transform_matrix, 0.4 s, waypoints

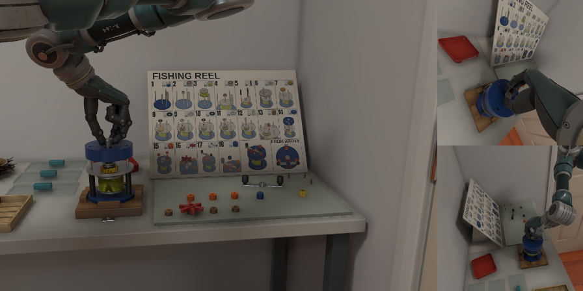R 500 -212 152, 0 0 -100, 58 -81 0, 11, tips 15 35 124, 24 62 125, 6 60 124, -10 43 56, -22 42 51. Base. Camera -369 -321 361, 96 -14 -26, -14 -99 1
matrix: 0.813 0.582 0.000 0.500 0.582 -0.813 -0.004 -0.212 -0.002 0.003 -1.000 0.152; gripper: 0.011; thumb: 0.015 0.035 0.124; index: 0.024 0.062 0.125; middle: 0.006 0.060 0.124; ring: -0.010 0.043 0.056; little: -0.022 0.042 0.051
base: 0.000 0.000 0.000

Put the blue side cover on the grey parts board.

matrix: 0.813 0.582 0.000 0.502 0.582 -0.813 -0.004 -0.215 -0.002 0.004 -1.000 0.200; gripper: 0.000; thumb: 0.015 0.050 0.119; index: 0.022 0.054 0.122; middle: 0.006 0.055 0.122; little: -0.021 0.041 0.051
